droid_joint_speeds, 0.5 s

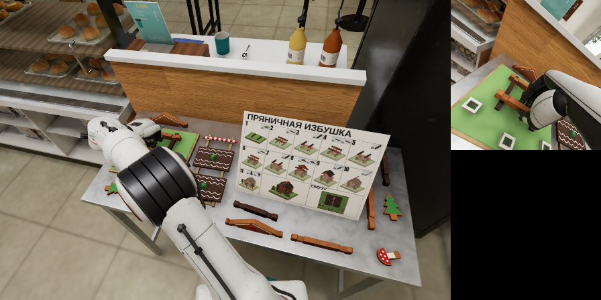R joints -41 40 80 -60 54 72, 675 403 68, 2 0 -100, 96 -28 2, 12, tips 22 50 176, 34 83 178, 9 83 178, -14 61 80, -31 59 72. Torso joints 528. Base. Camera 60 41 837, 60 6 -80, -2 -100 -9

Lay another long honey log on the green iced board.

[-0.03, 0.02, 0.03, -0.12, 0.00, 0.11, 1.00, -0.002, 0.003, 0.000, 0.000, 0.000, 0.000, 0.000, 0.000, 0.000, 0.000, 0.000, 0.000, 0.000, 0.000, 0.000, 0.000, 0.000, 0.000, 0.000]
